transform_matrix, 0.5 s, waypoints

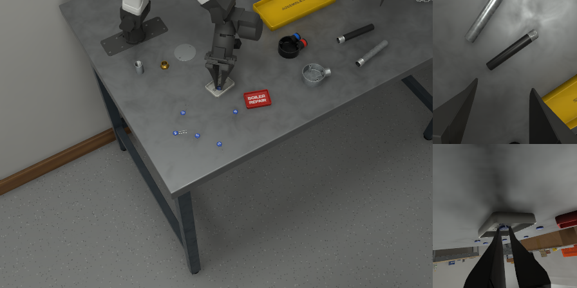R 361 -180 16, 51 -48 -71, 69 73 0, 13. L 374 302 109, 13 -9 -99, -78 -63 -4, 75. Camera 1150 -624 1232, -45 24 -86, 50 86 -2
right matrix: -0.517 0.685 0.512 0.361 0.488 0.728 -0.481 -0.180 -0.703 0.001 -0.711 0.016; gripper: 0.013
left matrix: 0.613 -0.779 0.127 0.374 -0.775 -0.625 -0.095 0.302 0.153 -0.040 -0.987 0.109; gripper: 0.075

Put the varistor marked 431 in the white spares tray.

right matrix: -0.515 0.684 0.516 0.361 0.486 0.729 -0.482 -0.180 -0.706 0.003 -0.708 0.016; gripper: 0.019
left matrix: 0.613 -0.780 0.127 0.374 -0.775 -0.625 -0.095 0.302 0.153 -0.040 -0.987 0.109
